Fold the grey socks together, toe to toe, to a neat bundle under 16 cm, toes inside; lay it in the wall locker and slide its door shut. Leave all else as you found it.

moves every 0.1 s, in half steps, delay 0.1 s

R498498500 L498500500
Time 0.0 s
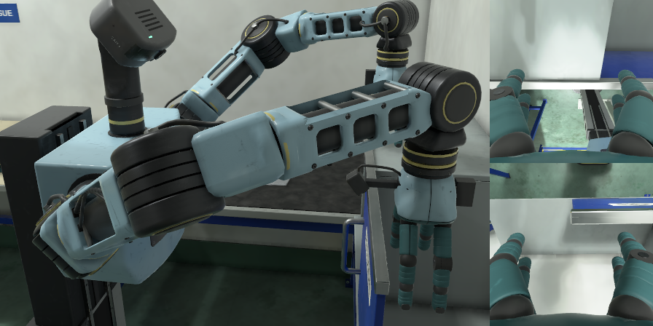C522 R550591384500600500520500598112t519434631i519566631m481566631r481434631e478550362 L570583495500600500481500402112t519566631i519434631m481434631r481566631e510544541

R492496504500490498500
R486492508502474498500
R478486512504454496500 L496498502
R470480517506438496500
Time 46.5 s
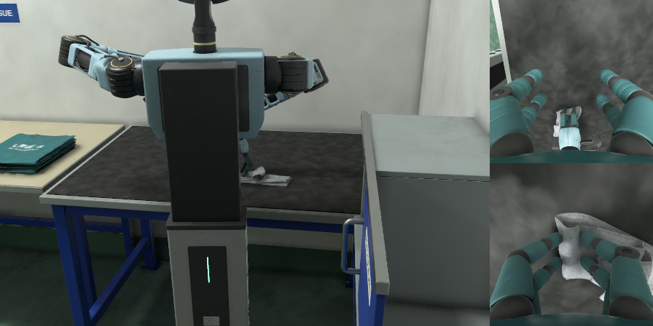C522 R490684682500600500599500512020t519483631i519519631m481520630r481481631e554592664 L431642684500600500504500600069t519543631i519457631m481457631r481543631e365565653

Rt500505500i500495500m500497500r500504500
R506502498t500505500i500495500m500500501r500504501
R506502498t500505500i500495500m500502501r500504501
R506502498t500505500i500495500r500504500
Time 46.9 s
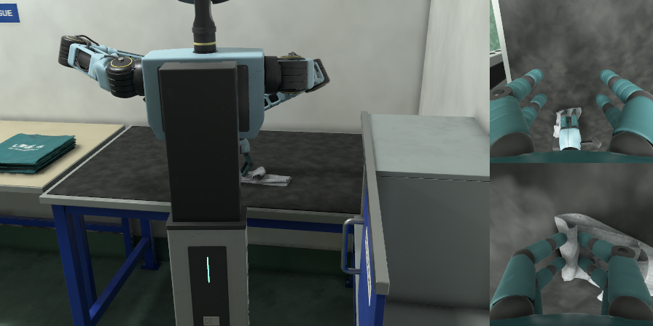C522 R491684682500600500599500512010t519488631i519514631m481516630r481485631e555592664 L431642684500600500504500600069t519543631i519457631m481457631r481543631e365565653

R506500500t500506500i500494500r500506500
R506502500t500506499i500494499r500506499
R506502500t500507499i500493499
R506502498t500502499i500498499r500506500
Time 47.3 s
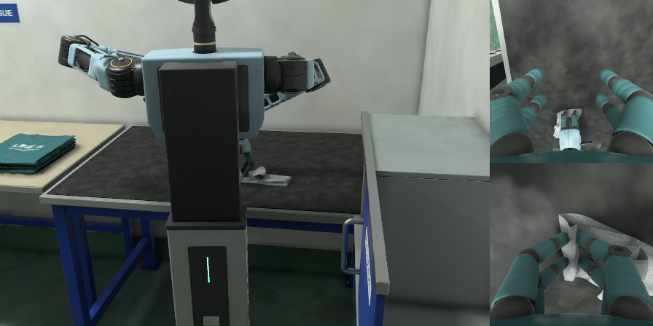C522 R491684682500600500599500512005t519491632i519512632m481517631r481490631e555591664 L431642684500600500504500600069t519543631i519457631m481457631r481543631e365565653

hold
Rr500505500
Rr500506499
Rt500505498i500494498m500497499r500505498
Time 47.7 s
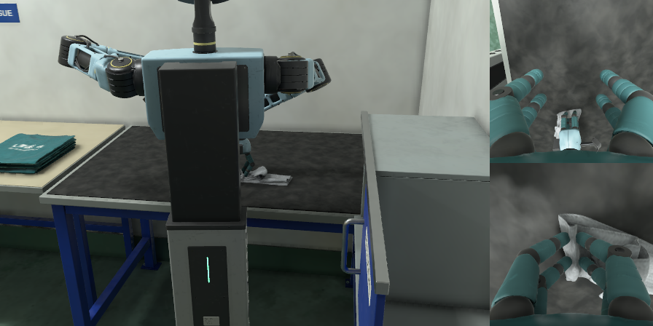C522 R492684682500600500599500512005t519491632i519513632m481518631r481494632e556591663 L431642684500600500504500600069t519543631i519457631m481457631r481543631e365565653

Rt500510496i500487495m500489497r500511494
R502500498t500514493i500480491m500482493r500517490
R504488498t500515493i500478489m500481492r500519489
R508470498
R516450496500504502500
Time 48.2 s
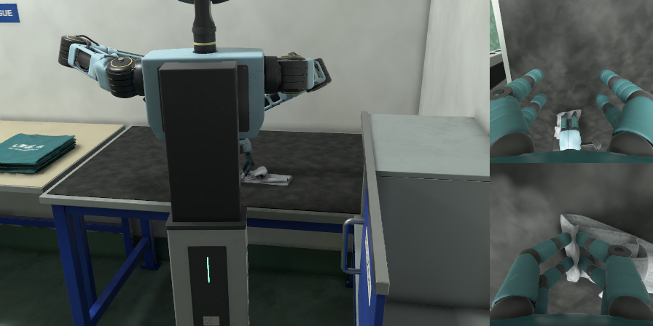C522 R492683682500600500599500512002t519493631i519512631m481516630r481496631e556591663 L431642684500600500504500600069t519543631i519457631m481457631r481543631e365565653

R526434493500510502500
R542430487500522502500
R560432485500536500500
R572440481498546500500
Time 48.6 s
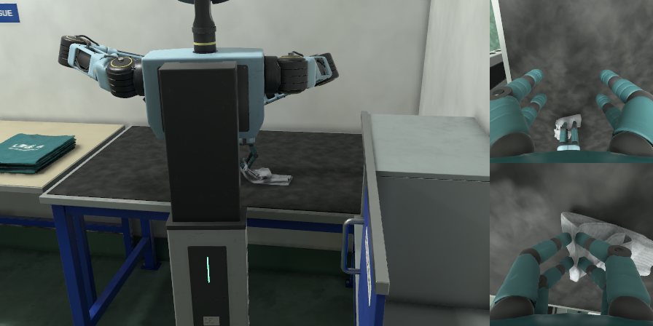C522 R496674681499600500600501506002t519493631i519511631m481516630r481496631e562586662 L431642684500600500504500600069t519543631i519457631m481457631r481543631e364565653

R578444478498550500500
R584458478498552498500
R588476476498552498500
R587500474498550498500
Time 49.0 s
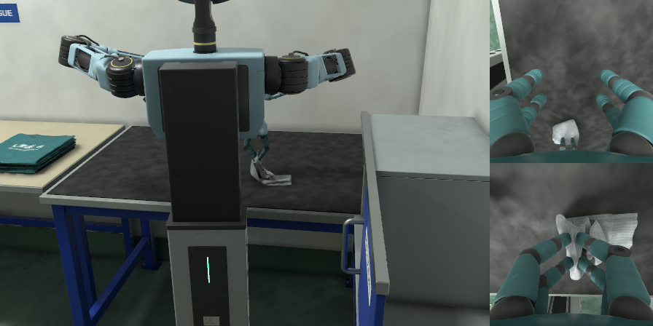C522 R509665678499600500598501479002t518494631i519512631m481516630r481496631e574581654 L431642684500600500504500600069t519543631i519457631m481457631r481543631e364565653

R587522474498546500500
R584538476498540500500e547506445
R580546478500536498500
R572544479500532498500
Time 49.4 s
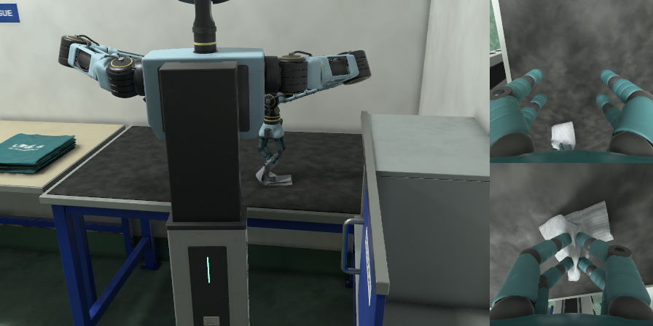C522 R522669674499600500590501456002t518494631i519512631m481516630r481496631e584582644 L431642684500600500504500600069t519543631i519457631m481457631r481543631e364565653

R562538481500526498500
R544528485500518500500
R526516491500512500500
hold
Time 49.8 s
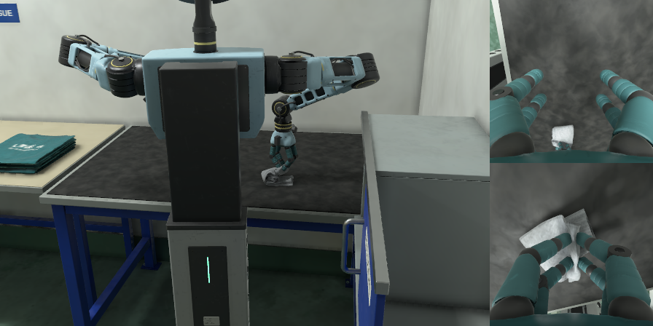C522 R531675672499600500583501444002t518494631i519512631m481516630r481497631e589583637 L431642684500600500504500600069t519543631i519457631m481457631r481543631e365565653

hold
R500500498
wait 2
R502496496
R506492496t501508495i500484492m500486494r500512492
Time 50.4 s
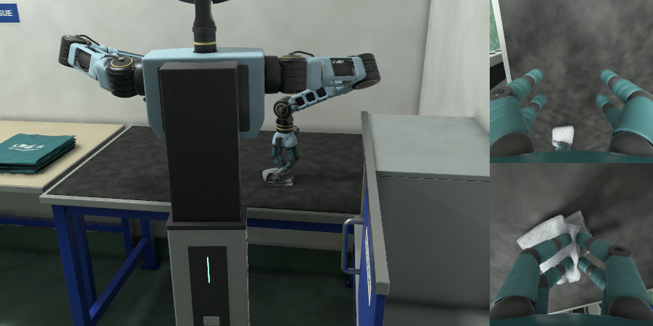C522 R532675672499600500582501442002t518494631i519512631m481516630r481497631e590583636 L431642684500600500504500600069t519543631i519457631m481457631r481543631e365565653

R512486494t501493499i500500498m500499499r500494499
R514482492t501480500i500515499m500511500r500478500
R516480492t500478500i500519500m500515501r500474500
R516476492t500481500i500519500m500515501r500476500
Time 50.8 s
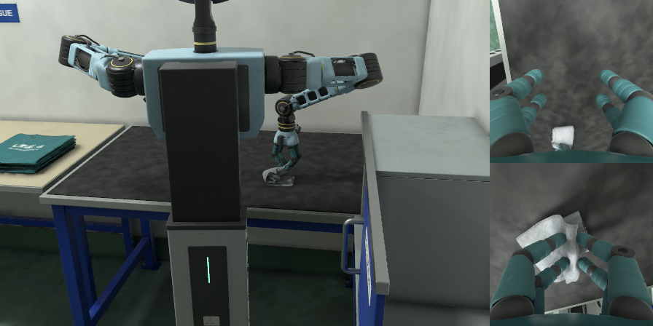C522 R534673671499600500582501442027t519478631i519521631m481522630r481481631e591582634 L431642684500600500504500600069t519543631i519457631m481457631r481543631e365565653

R512462494500498498500t500491500i500510500m500508501r500488500
R498450496500494494500t500498500i500504500r500496500
R466458501496482484500
R432476505491466474500
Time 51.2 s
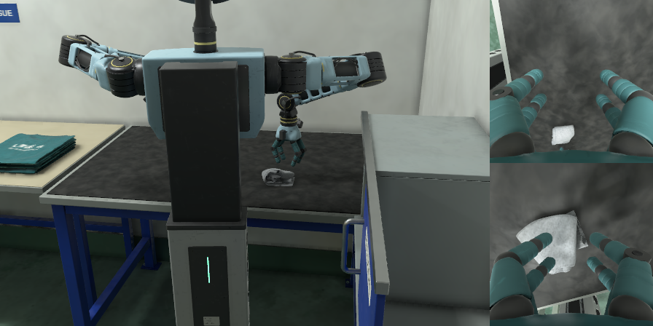C522 R535667670501600500583499444045t519469631i519530631m481530631r481469631e593581631 L431642684500600500504500600069t519543631i519457631m481457631r481543631e365565653

R406494510487454466500e397494640
R394504512485448464500
R398506510485450464500
R408506506487454468500
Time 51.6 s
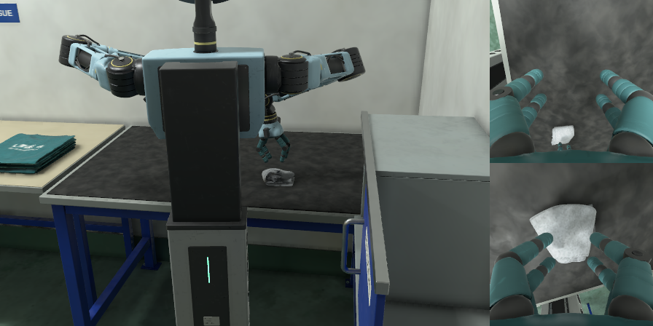C522 R520666673521598495593478469045t519470631i519531631m481530631r481470631e575580654 L431642685500600500504500600069t519543631i519457631m481457631r481543631e365565653

R426506502492464476500
R444504499494472482500
R466502499 L502498496
hold
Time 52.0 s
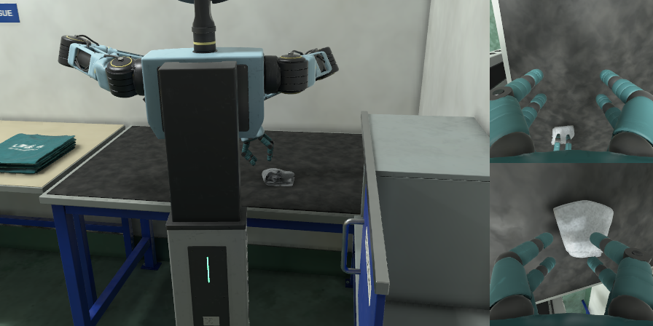C522 R510667673534594495593466486045t519470631i519531631m481530631r481470631e560582663 L431642684500600500504500600069t519543631i519457631m481457631r481543631e365565653

R494500500500496498500
hold
hold
hold
